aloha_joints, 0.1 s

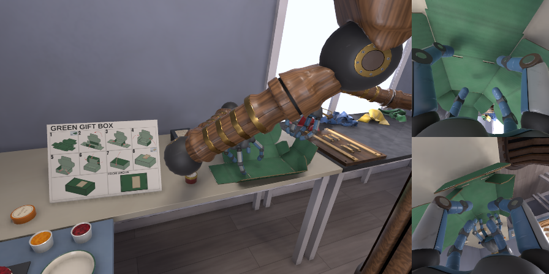R joints 60 60 -93 118 77 -82 -56, 561 -117 173, -4 42 -91, -37 84 40, 53, tips 0 -37 177, 36 0 177, 0 35 177, -35 0 177. L joints 60 51 -98 107 67 -76 -81, 595 118 53, 1 -41 -91, 60 73 -33, 102, tips 0 63 179, 90 3 176, 0 -58 179, -58 0 179. Torso joints 396. Base. Camera -239 662 632, 84 -32 -44, -34 -94 4
[1.049, 0.895, -1.714, 1.860, 1.168, -1.322, -1.409, 0.52, 0.000, 0.063, 0.179, 0.090, 0.003, 0.176, 0.000, -0.058, 0.179, -0.058, 0.000, 0.179, 1.046, 1.045, -1.617, 2.064, 1.350, -1.432, -0.969, 0.27, 0.000, -0.037, 0.177, 0.036, 0.000, 0.177, 0.000, 0.035, 0.177, -0.035, 0.000, 0.177, 0.396, 0.000, 0.000, 0.000]

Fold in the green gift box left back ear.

[1.040, 0.916, -1.685, 1.841, 1.159, -1.358, -1.330, 0.51, 0.000, 0.060, 0.179, 0.061, 0.000, 0.179, 0.000, -0.060, 0.179, -0.060, 0.000, 0.179, 0.950, 1.048, -1.668, 2.038, 1.253, -1.424, -1.001, 0.14, 0.000, -0.031, 0.175, 0.028, 0.000, 0.173, 0.000, 0.027, 0.173, -0.027, 0.000, 0.173, 0.396, 0.000, 0.000, 0.000]
